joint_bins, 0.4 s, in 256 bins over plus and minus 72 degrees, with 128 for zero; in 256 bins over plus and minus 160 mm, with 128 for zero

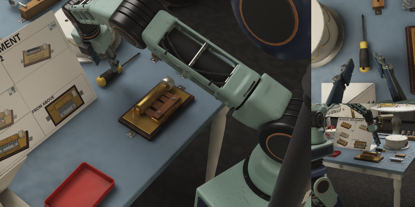R joints -26 67 -30 64 11 47 69, 702 34 861, 17 -31 -94, -88 -48 0, 54. Torso joints 404. Base. Camera -294 547 1859, 56 -40 -73, -57 -82 1

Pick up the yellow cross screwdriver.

128 129 128 127 128 128 128 100 128 128 128 128
